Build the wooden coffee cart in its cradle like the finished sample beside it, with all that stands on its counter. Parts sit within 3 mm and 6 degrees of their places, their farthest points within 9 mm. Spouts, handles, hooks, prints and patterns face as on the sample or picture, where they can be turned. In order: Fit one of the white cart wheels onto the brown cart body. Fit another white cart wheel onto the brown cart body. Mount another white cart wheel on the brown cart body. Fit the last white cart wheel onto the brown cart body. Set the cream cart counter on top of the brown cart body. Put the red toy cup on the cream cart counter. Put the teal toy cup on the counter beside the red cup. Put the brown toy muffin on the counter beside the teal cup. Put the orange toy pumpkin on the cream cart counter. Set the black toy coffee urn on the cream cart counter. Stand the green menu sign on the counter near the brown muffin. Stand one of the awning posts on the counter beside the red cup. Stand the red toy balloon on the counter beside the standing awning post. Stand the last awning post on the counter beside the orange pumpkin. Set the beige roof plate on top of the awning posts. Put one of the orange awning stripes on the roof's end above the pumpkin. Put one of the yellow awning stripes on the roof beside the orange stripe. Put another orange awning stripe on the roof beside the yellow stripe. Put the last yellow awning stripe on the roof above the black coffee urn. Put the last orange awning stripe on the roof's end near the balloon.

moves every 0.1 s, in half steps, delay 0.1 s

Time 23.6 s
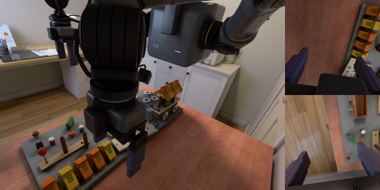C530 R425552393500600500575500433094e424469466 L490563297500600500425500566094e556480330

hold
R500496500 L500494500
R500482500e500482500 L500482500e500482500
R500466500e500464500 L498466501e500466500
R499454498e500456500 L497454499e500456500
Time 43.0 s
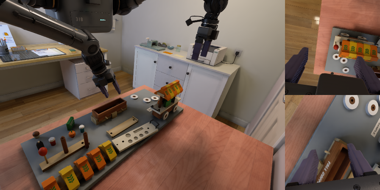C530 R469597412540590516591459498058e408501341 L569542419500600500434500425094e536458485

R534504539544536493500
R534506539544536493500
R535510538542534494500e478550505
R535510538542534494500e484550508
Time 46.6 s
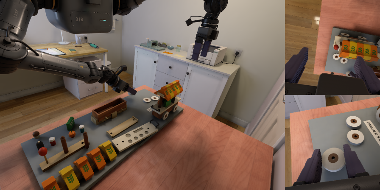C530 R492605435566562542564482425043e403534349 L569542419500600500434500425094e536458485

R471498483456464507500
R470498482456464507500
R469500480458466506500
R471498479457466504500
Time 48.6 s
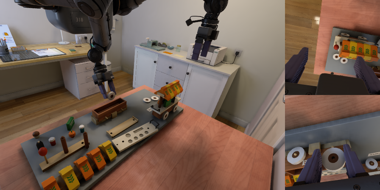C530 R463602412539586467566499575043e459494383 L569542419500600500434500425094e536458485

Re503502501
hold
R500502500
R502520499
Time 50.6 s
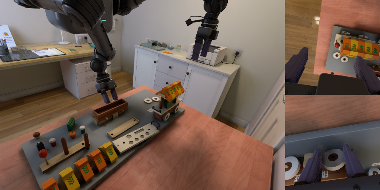C530 R468612408538587468565499576041e454502376 L569542419500600500434500425094e536458485

hold
hold
R498500501
R492498506500500500500
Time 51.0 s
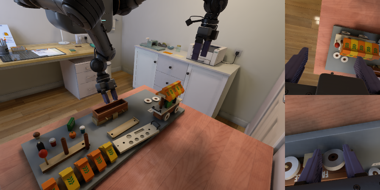C530 R468612408538587468565499576041e454502376 L569542419500600500434500425094e536458485

R489490510505500506500
R491478509512502514500
R494464505517502520500
R496456505521502523500
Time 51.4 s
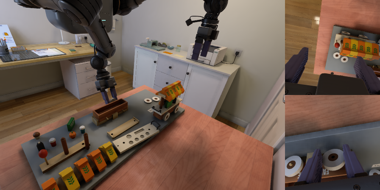C530 R466608410530592474566500575041e451496370 L569542419500600500434500425094e536458485

R498458505520502521500
R498468505515500517500
R499484503509500509500
hold
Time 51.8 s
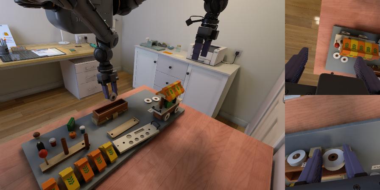C530 R466601411518597484566500575041e445489364 L569542419500600500434500425094e536458485

R500500500
hold
hold
R500518500498502501500
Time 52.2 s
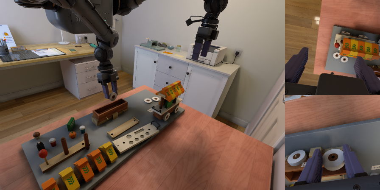C530 R466601411518597485566499575041e444489363 L569542419500600500434500425094e536458485

R498538501499506503500
R498546501500508500500
R500542500500506500500
R501528497
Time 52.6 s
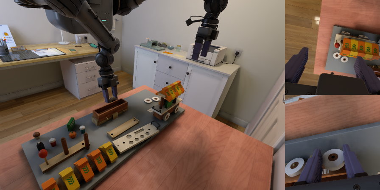C530 R465609411517597483570500572041e445494364 L569542419500600500434500425094e536458485

R506512495
R509504491
R511500490
R511498490
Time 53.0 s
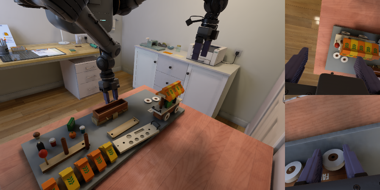C530 R467611409516597483570501572041e445497364 L569542419500600500434500425094e536458485

R509500491
R506500495
hold
R500500500
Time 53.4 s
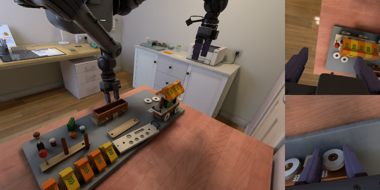C530 R468611408516597484570501572041e444496363 L569542419500600500434500425094e536458485

hold
R500500500
R503500496
R508500494
R509500491
R509500491
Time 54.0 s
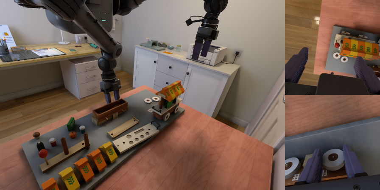C530 R469611407516597483570501571041e444496363 L569542419500600500434500425094e536458485

hold
hold
hold
R503500496
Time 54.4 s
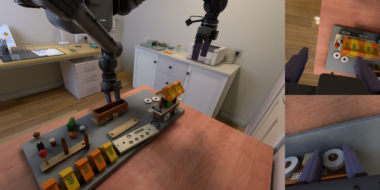C530 R470611407516597484570501571041e444496363 L569542419500600500434500425094e536458485

R501500497499500498510
R501500497499500498508
hold
hold
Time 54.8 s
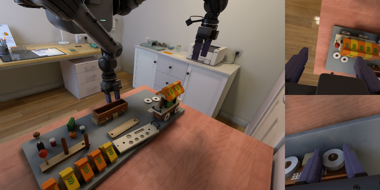C530 R470611407516597484570500571041e444496363 L569542419500600500434500425094e536458485

R498496496
R500480500
R500460500
R506444503502506499500
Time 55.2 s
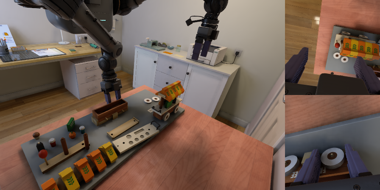C530 R470608407517597484570500571049e443493362 L569542419500600500434500425094e536458485

R514440509510514497509
R520454512519526493500
R524474517528538488500
R528488519531542486500
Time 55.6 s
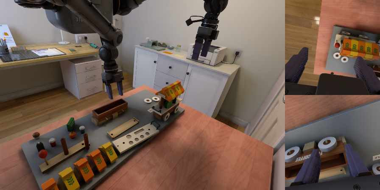C530 R473598408518598489577493563049e440487359 L569541419500600500434500425094e536458485

R531492520531544486500
R535494520533544485500
R536498522533544485500
R538502521531544486500
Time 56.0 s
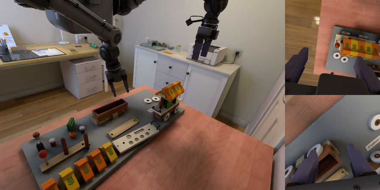C530 R479596413527596505591473530058e431492352 L569542419500600500434500425094e536458485

R538504521533544485500
R534506518532542483500
R532506517530542484500
R533506516531544486500e470544491
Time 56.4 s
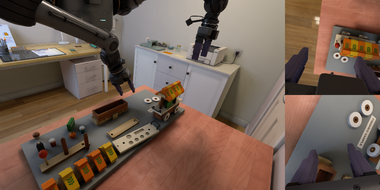C530 R487597417541590517591460490058e423502347 L569542419500600500434500425094e536458485

R536506517533544485500
R535508516533544485500
R535508516531544486500
R535506516530544484500
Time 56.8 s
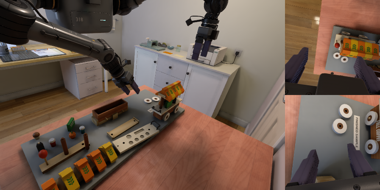C530 R495598421556580521577459451058e417513346 L569542419500600500434500425094e536458485

R535506516532544483500
R533508512532544483500
R533508512531544486500
R534506514531544486500
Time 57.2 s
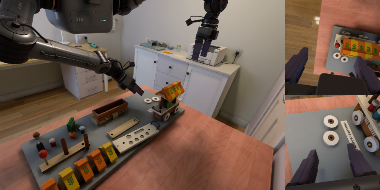C530 R502600424571568518551468420058e412527349 L569542419500600500434500425094e536458485

R534506514530544484500
R533508512530544484500
R532506510530542484500
R527504509525534487500
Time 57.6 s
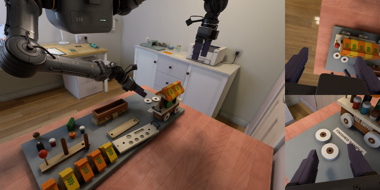C530 R510601427581558507518486403058e412540357 L569542419500600500434500425094e536458485

R519504506518526491500
R511502503511514494500
hold
hold
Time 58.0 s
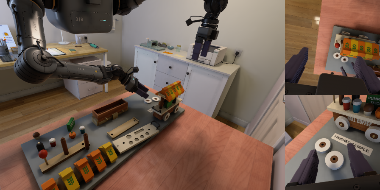C530 R514602429585552498498500400058e414547363 L569542419500600500434500425094e536458485

hold
hold
hold
R507514501
R514530502
